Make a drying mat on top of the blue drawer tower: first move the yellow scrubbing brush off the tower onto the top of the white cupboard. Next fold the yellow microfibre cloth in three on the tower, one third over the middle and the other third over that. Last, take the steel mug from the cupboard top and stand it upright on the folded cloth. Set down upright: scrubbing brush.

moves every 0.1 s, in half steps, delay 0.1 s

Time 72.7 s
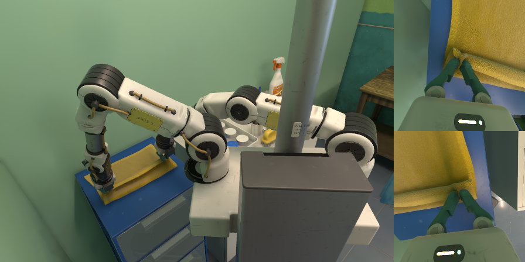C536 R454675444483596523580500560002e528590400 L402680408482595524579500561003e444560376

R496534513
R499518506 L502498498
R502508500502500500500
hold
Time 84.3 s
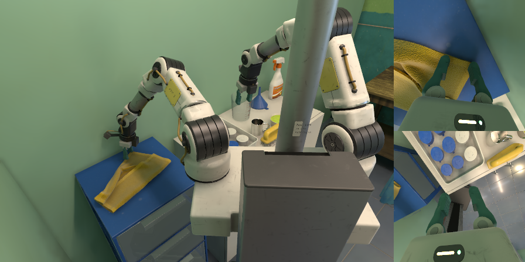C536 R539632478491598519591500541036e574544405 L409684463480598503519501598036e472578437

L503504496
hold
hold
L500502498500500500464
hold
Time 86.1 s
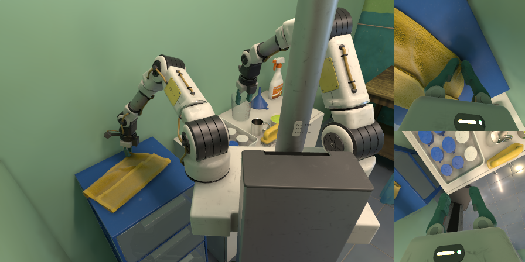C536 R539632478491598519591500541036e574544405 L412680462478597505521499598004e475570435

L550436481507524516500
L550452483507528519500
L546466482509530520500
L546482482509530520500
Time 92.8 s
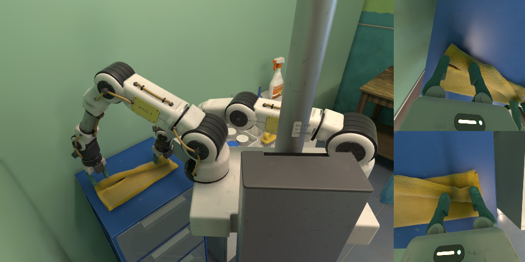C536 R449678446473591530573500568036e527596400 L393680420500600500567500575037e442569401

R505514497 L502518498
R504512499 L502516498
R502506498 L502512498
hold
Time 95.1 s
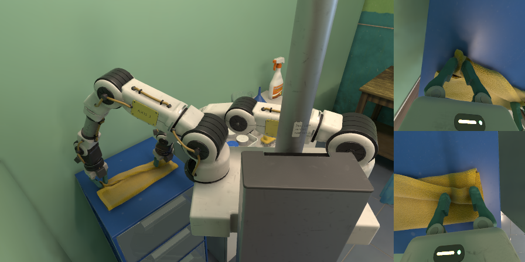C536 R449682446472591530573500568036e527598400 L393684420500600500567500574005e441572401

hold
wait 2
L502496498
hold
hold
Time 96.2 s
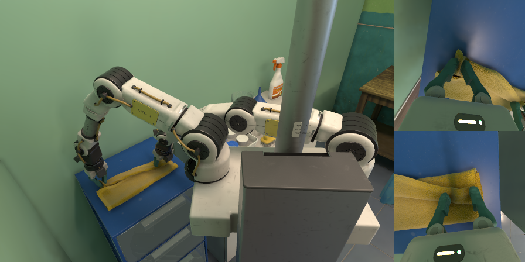C536 R449682446472591530573500568036e527598400 L393682420496600504567500574005e442569400

L494464499517500519500
L494464499517500519500
L496472501514500515500
L498482500508500510500
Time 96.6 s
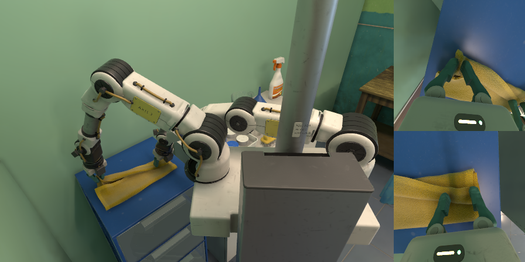C536 R449682446472591530573500568036e527598400 L392676420485598513567500574005e443563395

L498490500
L500494500502500502500
L502498498
hold
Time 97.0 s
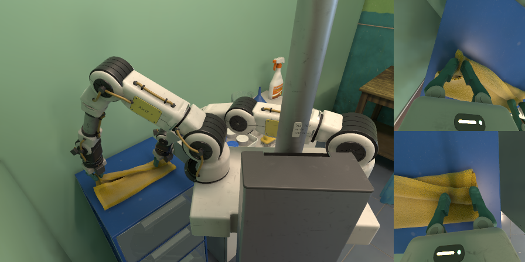C536 R449682446472591530573500568036e527598400 L391675420482597516567500575005e444561393

hold
hold
hold
L502498500500500500532
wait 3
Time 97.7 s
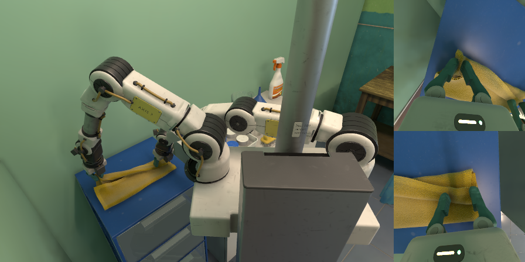C536 R449682446472591530573500568036e527598400 L391675421482597516567500574006e444561393

hold
hold
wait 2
L500496500500502500500
L499496504500506500500
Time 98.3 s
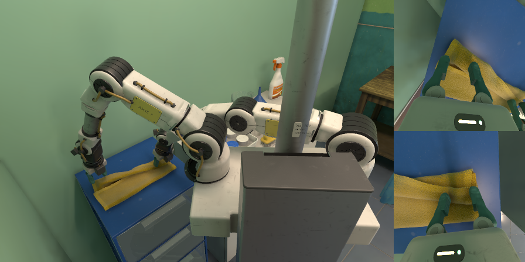C536 R449682446472591530573500568036e527598400 L391675421482597516567500574037e444561393

L494494513498514498500
L490492525497522495500
L484488532495528495500
L486488534495532495500
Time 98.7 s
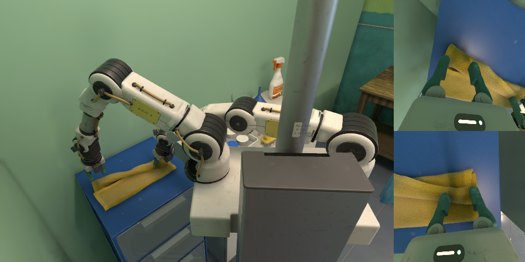C536 R449682446472591530573500568036e527598400 L389674425486598516576500565037e443564394

L489488528494528497500
L493492519496520497500
L496494511498512500500
hold
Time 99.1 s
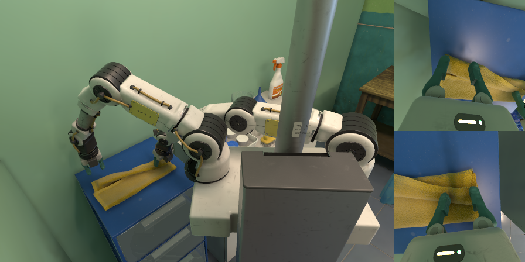C536 R449682446472591530573500568036e527598400 L387672429491598515585500552037e442566395

hold
hold
L503500496498498498494
R502500498 L506502491495496495500
L509506485487492492500
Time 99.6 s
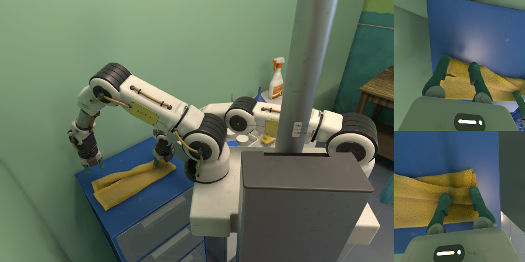C536 R449682446472591530573500568036e527598400 L387672429492599514585500552037e442567396

L512508478482488489500
R505502497 L517512475478484484500
L517514471477482484500
L517518473477484484500
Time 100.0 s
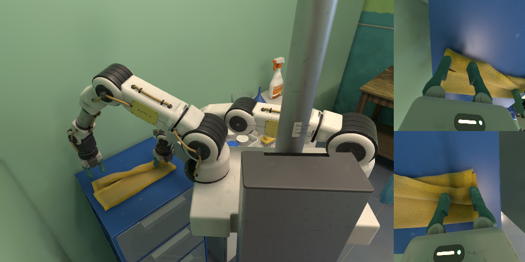C536 R449682446472591530573500568036e527599400 L389675425500600502580499560031e442570400

L514518476480488486500
L513526484488492490500
L508530489495496495500
L505530493
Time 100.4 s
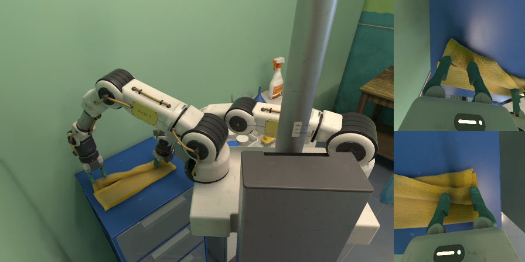C536 R449682446472591530573500568036e527599400 L392680421509599490575500566031e440575403

L503524496
L502518498
L502514498
L502508498
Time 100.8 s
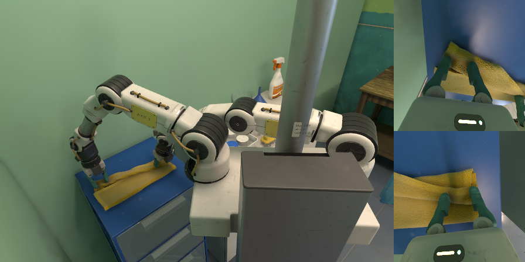C536 R449682446472591530573500568036e527599400 L392685421509599490575500566031e439578404

hold
hold
R502502498 L502498498498500500490
L502494498498500500490
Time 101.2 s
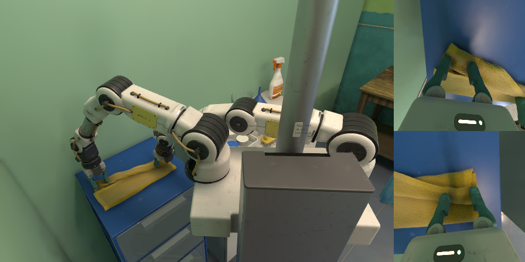C536 R449682446472591530573500568036e527599400 L392685421509599490575500566031e439578404

R502502498 L504494501500500500490
L506496501
L506496501500500500490
L504498501500500500490
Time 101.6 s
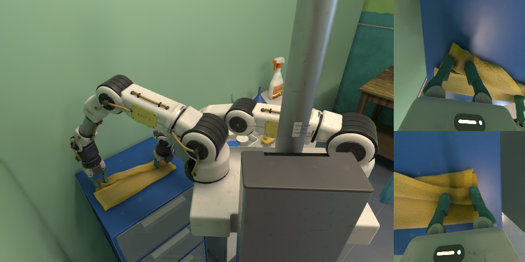C536 R449683446472591530573500568036e527599400 L392684421509599490575500566021e440578404

L502498500500500500490
L502498498
hold
L502498498500500500495
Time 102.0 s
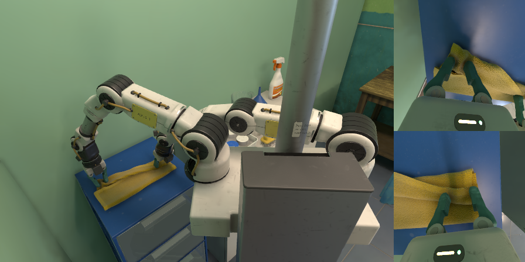C536 R449683446472591530573500568036e527599400 L392684421509599489575500566011e440578404

L502498498500500500495
L502498498500500500495
hold
hold
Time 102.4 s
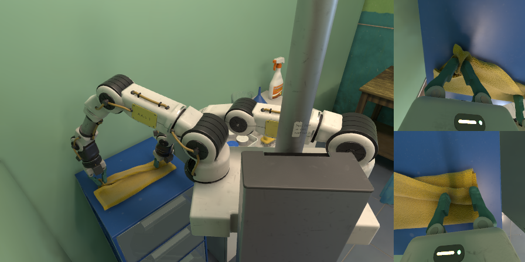C536 R449683446472591530573500568036e527599400 L392684421509599489575500566005e440578404

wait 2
L500496498503500505490
L503494496507500507500
L503488494514500513500
L505486495521500518500
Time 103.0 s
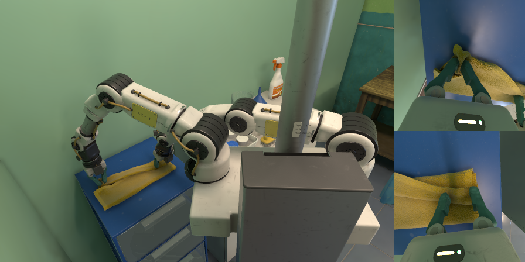C536 R449683446472591530573500568036e527599400 L393684421506600492575500566004e440574403

R502498498 L503482494526500523500
L505480495530500526500
L505478493532500526500
L505478493532500526500
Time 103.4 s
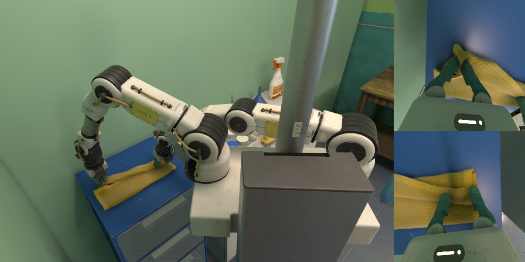C536 R449683446472591530573500568036e527599400 L393681421491599510575500566004e442566393

L503478492532500526500
L505480493530500526500
L503480492528500525500
L503480494526500523500
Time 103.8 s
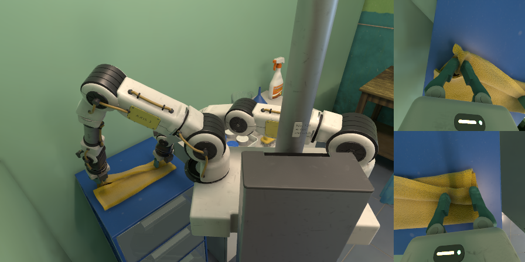C536 R449683446472591530573500568036e527599400 L394677419474592530575500566004e442563377

L503484496519500518500
L502488498514500511500
L502496500507500505500
L502498500
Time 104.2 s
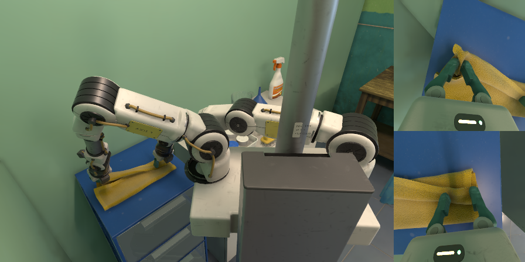C536 R449683446472591530573500568036e527599400 L394674419464584541575500566004e442565366

hold
hold
L505508495
L508520491
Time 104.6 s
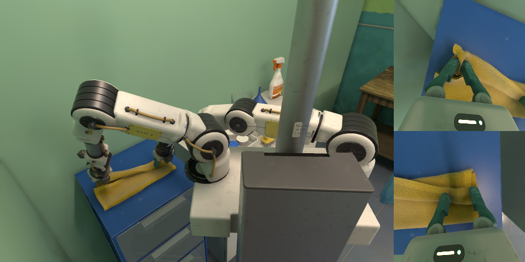C536 R449683446472591530573500568036e527599400 L394675418464584541575500566004e442565366

L508528487498500498500
L508526487495500495500
L508520489486500489500
L508516491479500482500
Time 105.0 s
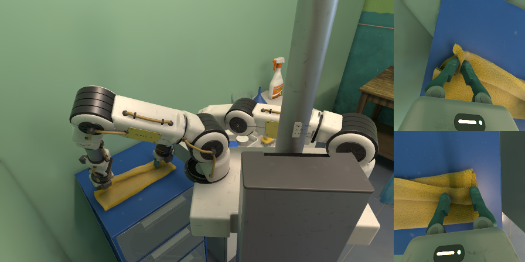C536 R449683446472591530573500568036e527599400 L395680416467586538575500566004e440567368

L507510495474500477500
L505506495470500474500
L505502495470500474500
L503500496474500477500
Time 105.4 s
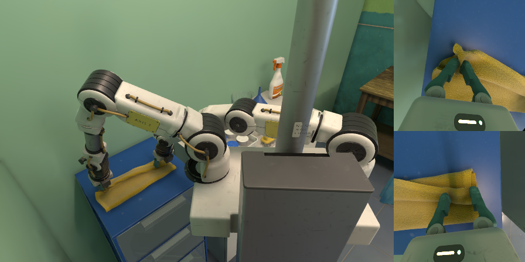C536 R449683446472591530573500568036e527599400 L396682415482596521575500566004e441564385

L503500496478500484500
L503500496486500489500
L503500496493500495500
L502498498
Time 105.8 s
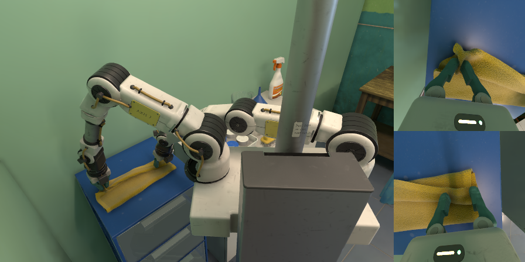C536 R449683446472591530573500568036e527599400 L396682415490599511575500566004e442565392

hold
hold
L502498498500500500526
hold
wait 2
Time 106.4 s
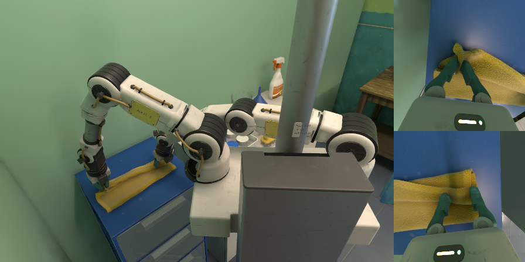C536 R449683446472591530573500568036e527599400 L396682415491599510575500566008e442565393

hold
L502498500
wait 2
L502494498
L502486500500498500500
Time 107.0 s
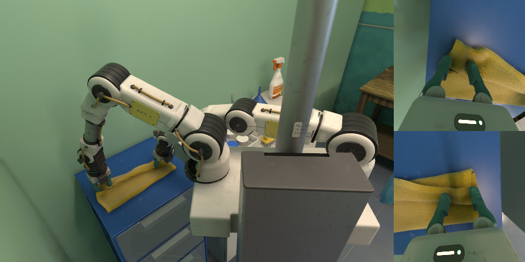C536 R449683446472591530573500568036e527599400 L396682415491599510575500566030e442565393

L501472504498496498500
L502458513495492495500
L500456524493490493500
L500464536491488492500
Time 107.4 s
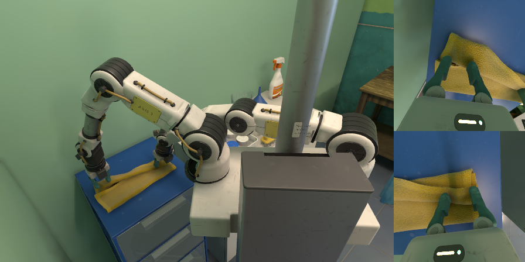C536 R449683446472591530573500568036e527599400 L396676417493599507572500569030e445562396

L499476540491490492500
L500486533493492495500
L501492518
L501496506498498498500
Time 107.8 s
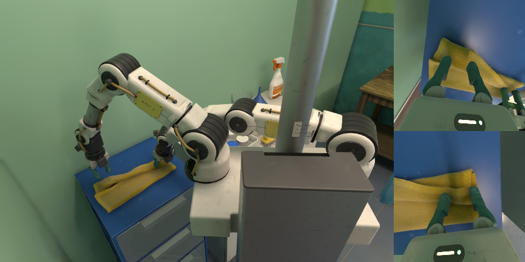C536 R449683446472591530573500568036e527599400 L396672424497600502568500573030e447562402

hold
hold
hold
R502494498500496502490 L509502506500496500500
R502486498502492502490 L516506513500492500500
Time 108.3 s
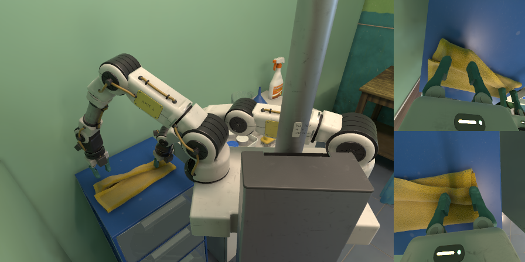C536 R449683446472591530573500569036e527599400 L396672424498600502568500573030e447563402

R502474498503488505490 L528516527498484498500
R500468500505484505500 L534524535497480495500
R496476501505484505500 L530536528496482497500
R489492502504486503500 L518540515498490498500
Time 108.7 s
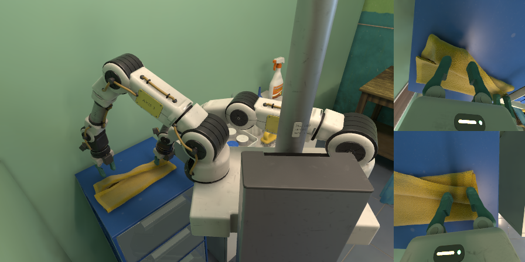C536 R448678446467590529566500575026e528592401 L401676429500600500559500580030e448565408

R492508501502492502504 L509538504500496500500
R498516500 L504530499
R502518498 L502520498
R503514496 L502514498
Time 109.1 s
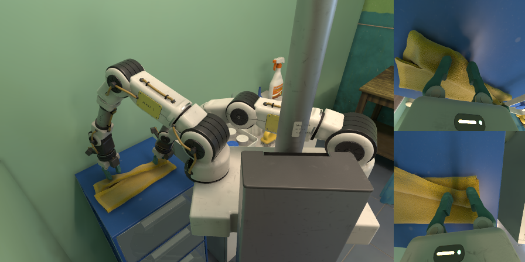C536 R447680447465589528563500578026e528596402 L402684431500600500557500582030e446570410

R503508496 L502506498
hold
hold
hold
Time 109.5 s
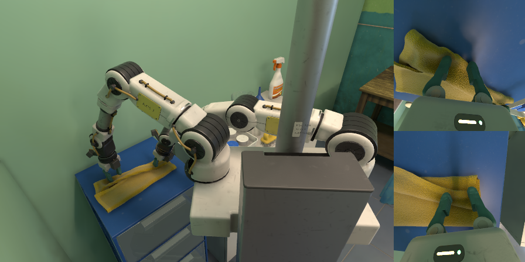C536 R447682447464589528563500578030e528597402 L402685431500600500557500582030e446571410

R502498498
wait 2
L502500498
Le503506509
Le509506520
Le513508529
R502496498 L502494498e514504525
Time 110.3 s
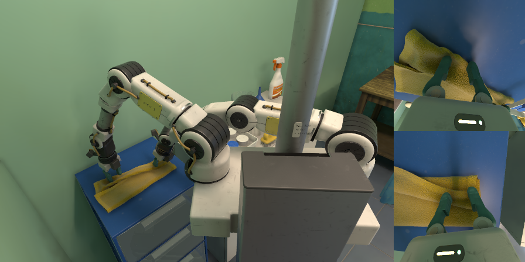C536 R447682447464589528563500578030e528598402 L402685431500600500557500582030e448571413

R502488498 L500484498e508496510
R503482496 L500476498500504500500
R503478496500504500500 L498478498500510500500
R503482496502510500500 L500482498500520500500
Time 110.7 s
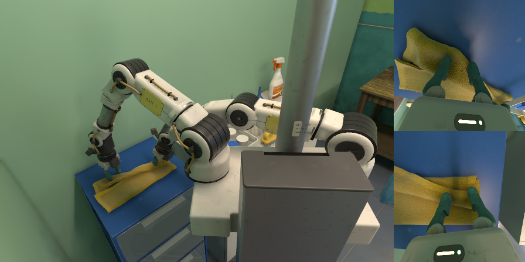C536 R447680447465589529563500577030e528595402 L402682431500600500559500580030e449569414

R502484498502516502500 L498486498500530500500
R503490496502522502500 L498490498500536500500
R502492498502526502500 L496494497500540500500
R502494498504526503500 L496494497500540500500
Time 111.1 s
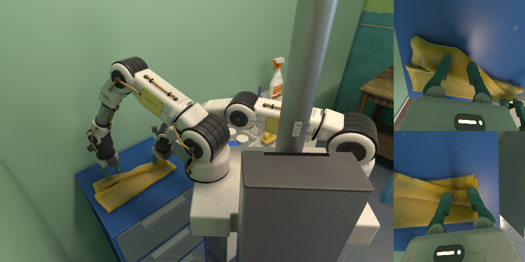C536 R447677447467588533572500570030e527594400 L402681431500600500574500568030e449568413

R504498499504526501500 L496496497502538500500
R505500497502522500500 L498498500502534500500
R503504496502516500500 L498502498500528500500
R502508498 L500508498500520500500
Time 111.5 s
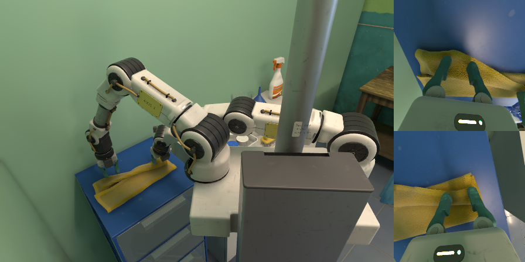C536 R447678447473588540583500556030e524596395 L401681431500600500589500545030e447568410

R504516499 L502516498
R504516499 L502520498
R502514498 L502518498
R502510498500502502500 L502514498
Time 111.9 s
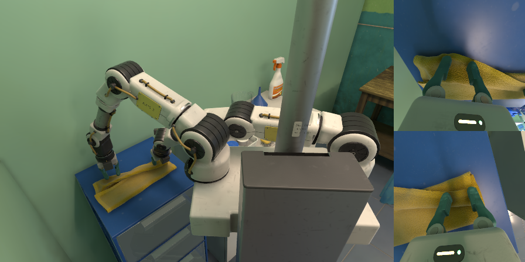C536 R447681447473587541583500555030e524600395 L401684431500600500591500541030e446571410

hold
R502500498500500500500
R502500498
hold
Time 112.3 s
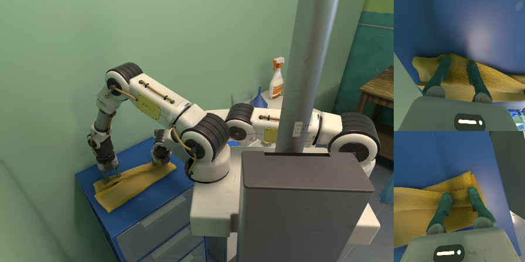C536 R447682447473587541583500555030e524601395 L401685431500600500591500541030e445571410

hold
R503498496500500500490
R501498496500500500490
R501498496500500500490
hold
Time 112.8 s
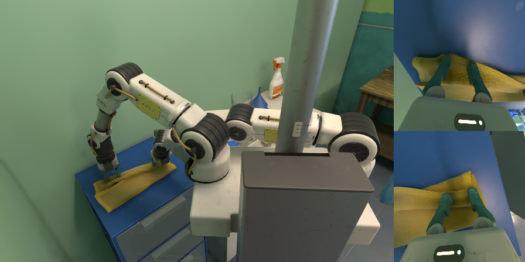C536 R447682447473587541583500555030e524601395 L401685431500600500591500541030e446571410

R500498498500500500490
R500498498500500500490
R502498498500500500490
R502498498500500502490
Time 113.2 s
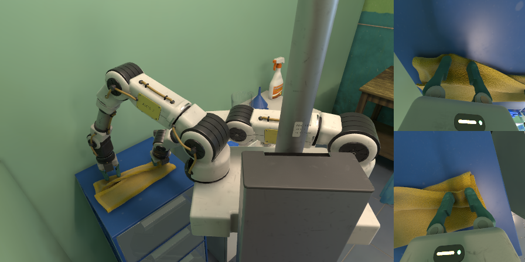C536 R446682446474588540583500555020e524602395 L401685431500600500591500541030e446571410

hold
R502498498500500500494
R502498498500500500495
hold
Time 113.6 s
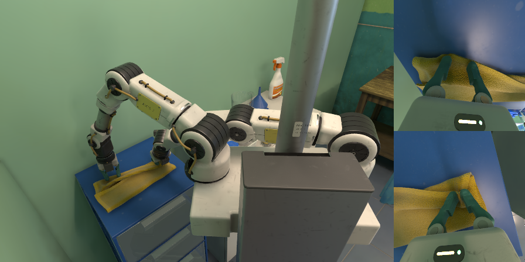C536 R446682446473587540583500555004e524602395 L401685431500600500591500541030e446571410

R504498499
hold
hold
hold
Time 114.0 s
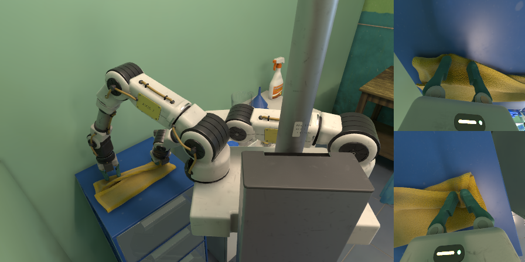C536 R446682446473587540583501555004e524601395 L401685431500600500591500541030e446571410

L504502499500500500490
L506502501500500500490
L508502501500500500490
L510502502
L508502501500500498490
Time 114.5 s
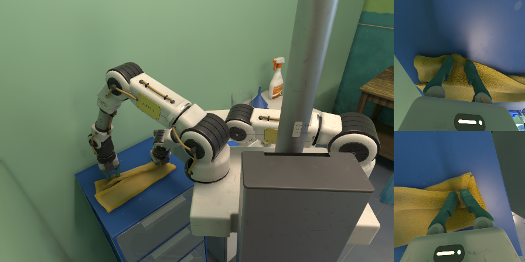C536 R446682446473587540583501555004e524601395 L401685431499600500591501541020e446571411

L508502501500500498490
L506502501500500500490
hold
L504502499500500500493
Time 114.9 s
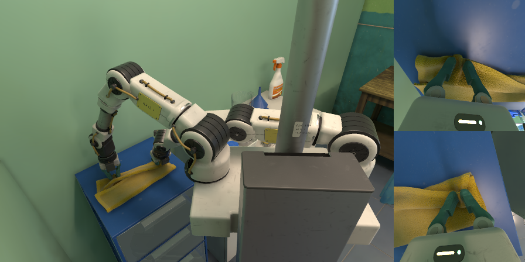C536 R446682446473587540583500555004e524601395 L402686431499600500591501541011e446571411

L504500499500500498495
L502500498500500498495
L502502498500500498495
L502500498500500500500
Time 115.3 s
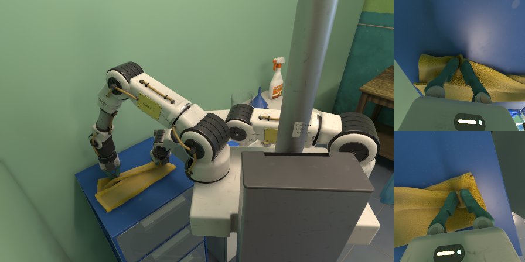C536 R446682446473587540583501555004e524601395 L402686431500600500591500541004e446571411

hold
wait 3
L502494498502498502500
R504496499 L503488496506496503500
R504488499500496498500 L505474493513492508500
